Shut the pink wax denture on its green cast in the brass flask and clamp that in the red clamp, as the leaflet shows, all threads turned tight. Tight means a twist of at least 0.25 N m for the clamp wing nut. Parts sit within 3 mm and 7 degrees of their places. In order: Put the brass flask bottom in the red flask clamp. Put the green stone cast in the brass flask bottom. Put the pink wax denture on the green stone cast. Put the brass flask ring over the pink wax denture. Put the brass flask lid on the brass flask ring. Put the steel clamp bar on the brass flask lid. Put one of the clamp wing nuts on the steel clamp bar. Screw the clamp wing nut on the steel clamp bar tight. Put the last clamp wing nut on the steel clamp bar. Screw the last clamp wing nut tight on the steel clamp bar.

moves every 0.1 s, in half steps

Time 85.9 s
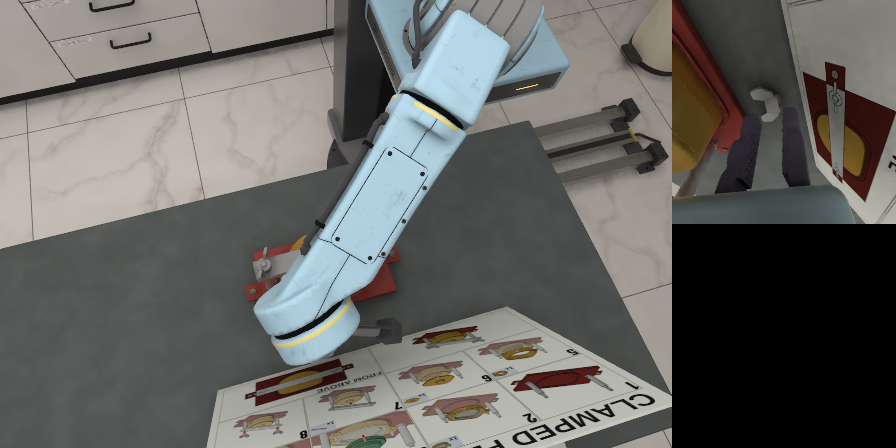C567 R495671278500600500524500403022e537593344

R500500500
hold
R498502501
R494512502500502500500
R490524503
R493524504500502500500
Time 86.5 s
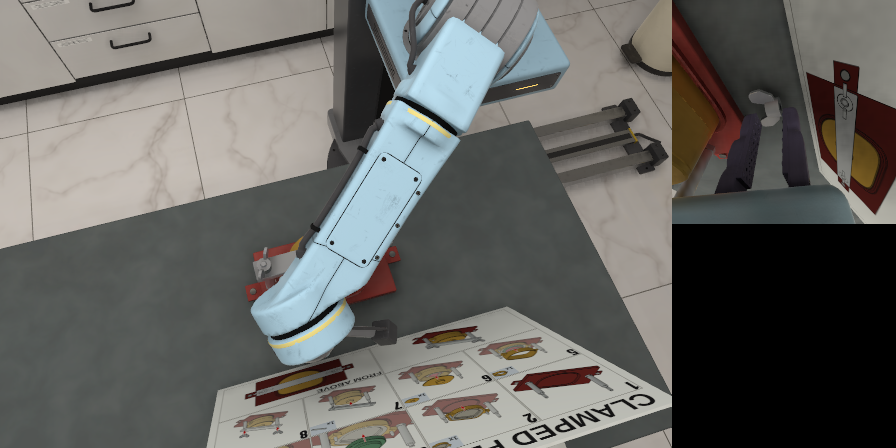C567 R494675279500600500523500403022e536595344

R495512506
R499504504
hold
hold
R500498500500500500488
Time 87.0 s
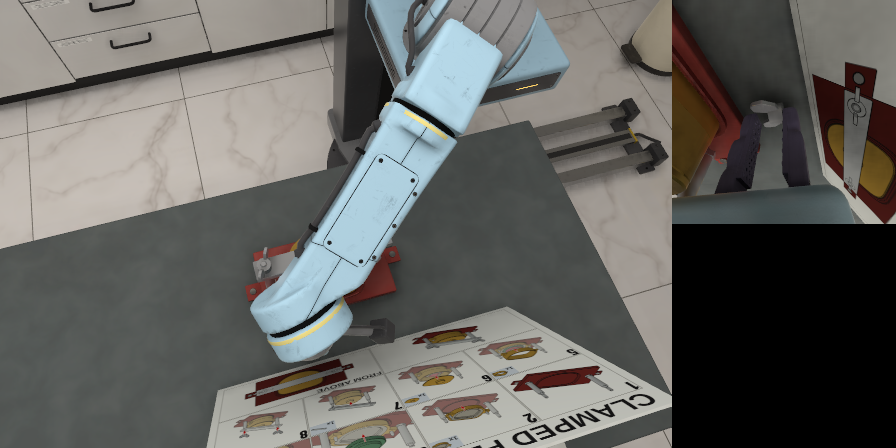C567 R494676280500600500523500403022e536595344

hold
hold
hold
R500502500500500500496
hold
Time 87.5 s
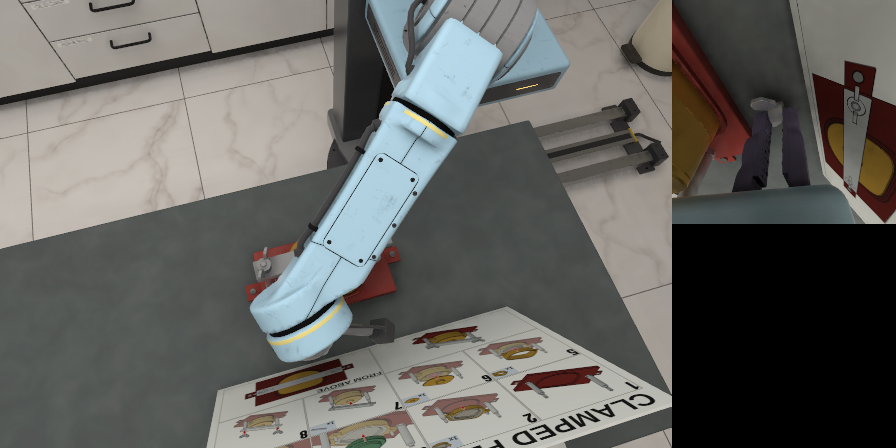C567 R493675280500600500523500403012e536595344

hold
hold
R497478503
R494454508500502500500
R491434518
R487424525500504500500
